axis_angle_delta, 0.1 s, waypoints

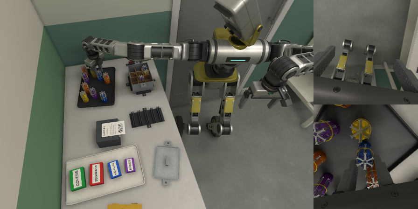R -4 -764 78, 1 0 -100, -86 51 0, 31. L 403 -7 300, 0 0 -100, 0 -100 0, 110. Base. Camera 852 -421 934, -58 1 -81, 0 100 1

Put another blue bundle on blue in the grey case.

right position: 0.0 0.0 0.4; rotation: -0.64 0.74 0.19 0.6; gripper: 2.8
base: 0.0 0.0 0.0
